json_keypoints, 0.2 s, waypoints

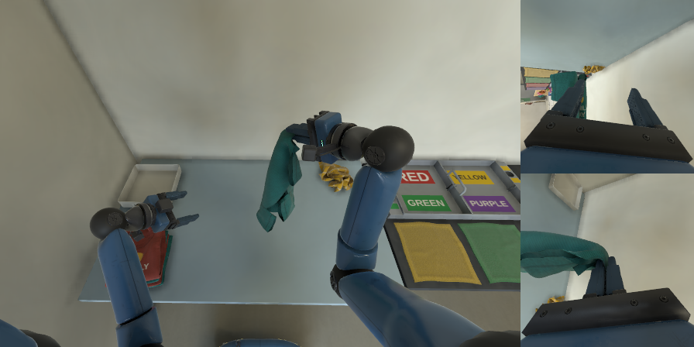R 546 -80 596, 70 58 -42, 32 27 91, 7. L 507 227 330, 58 -58 -57, 81 52 28, 75. Base. Head 0 50. Camera 107 0 963, 64 0 -77, 0 -100 0
{"right": {"points": [462.2, -149.4, 646.5, 541.8, -83.7, 583.9, 550.3, -76.4, 608.2]}, "left": {"points": [437.4, 296.5, 399.0, 544.9, 251.4, 343.6, 468.3, 201.8, 317.0]}, "base": [0.0, 0.0, 0.000], "head": [0.000, 0.871]}

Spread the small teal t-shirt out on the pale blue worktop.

{"right": {"points": [462.2, -149.5, 646.4, 542.0, -83.5, 584.5, 550.2, -76.6, 607.6]}, "left": {"points": [437.6, 296.5, 398.7, 545.1, 251.5, 343.3, 468.5, 201.8, 316.7]}, "base": [0.2, 0.1, 0.000], "head": [0.000, 0.873]}
